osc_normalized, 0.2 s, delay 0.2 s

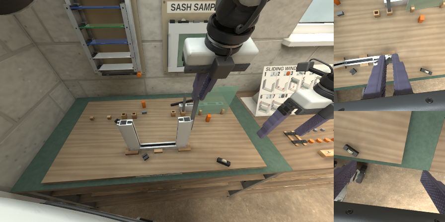R 441 -329 231, 0 0 -100, 24 -97 0, 128. L 448 -30 343, 30 7 -95, 25 -97 0, 13. Base. Head 10 46. Camera 149 14 569, 69 12 -72, 18 -98 0

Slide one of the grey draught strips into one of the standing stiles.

[0.000, 0.000, 0.000, 0.000, 0.000, 0.000, -1.00, 0.000, 0.000, -0.169, 0.000, 0.000, 0.000, 1.00, 0.000, 0.000, 0.000, 0.000, 0.000]
